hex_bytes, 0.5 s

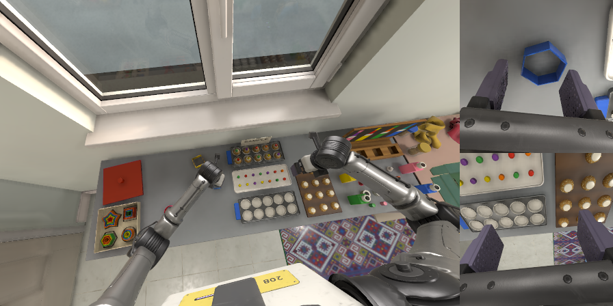R 301 602 169, 0 100 0, 98 0 20, 94. L -76 788 157, 0 100 0, 93 0 -36, 66. Head -12 69. Camera 839, 0 93 36, 100 0 0

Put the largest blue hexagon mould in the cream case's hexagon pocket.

80080080080080080000084D85D8147F280F83D4CB800800
